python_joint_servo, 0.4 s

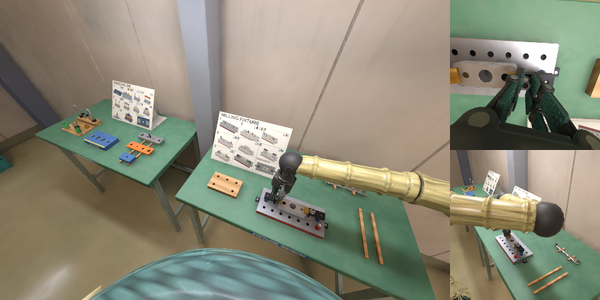R joints 80 46 81 123 -104 -80 102, 580 -119 950, 0 0 -100, 40 92 0, 13. Torso joints 792. Base. Camera 130 19 1644, 69 17 -70, 24 -97 0
arm.servo_j([1.404, 0.810, 1.414, 2.144, -1.820, -1.404, 1.775])
arm.gripper.move(0.013)
torso.move(0.792)
base.move(0.000, 0.000, 0.000)

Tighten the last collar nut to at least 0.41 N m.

arm.servo_j([1.367, 0.815, 1.459, 2.145, -1.832, -1.432, 2.433])
arm.gripper.move(0.028)
